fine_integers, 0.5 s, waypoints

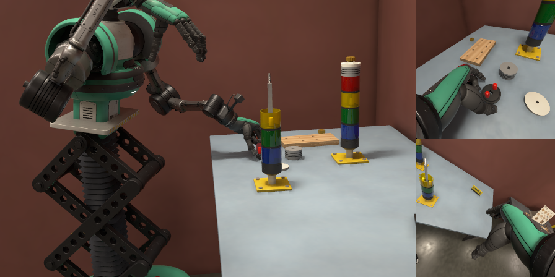R 379 -400 426, 0 0 -100, 100 0 0, 96, tips 15 -12 123, 21 106 124, 4 106 125, -13 107 122, -28 104 102. L 484 177 32, 47 -27 -84, -49 -87 0, 50, tips 15 -2 125, 15 -91 126, 6 -44 74, -10 -40 66, -22 -39 60. Base. Camera 743 -1616 580, -23 94 -27, 97 23 -6
37919,-39957,42570,-22171,-22209,-51,9600,1495,-1208,12305,2111,10568,12423,396,10635,12531,-1254,10671,12162,-2815,10437,10222,48353,17694,3196,27902,-7279,8187,4989,1545,-231,12484,1476,-9066,12567,598,-4372,7418,-982,-3971,6605,-2165,-3904,5969,0,0,0

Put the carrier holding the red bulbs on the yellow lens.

37918,-39955,42576,-22169,-22208,-54,9600,1492,-1200,12307,2112,10562,12425,393,10631,12533,-1256,10666,12164,-2816,10434,10224,48985,17297,1154,27908,-7274,8199,4895,1525,-307,12488,1529,-9056,12573,617,-4376,7455,-977,-4036,6598,-2110,-3907,5966,1,3,0
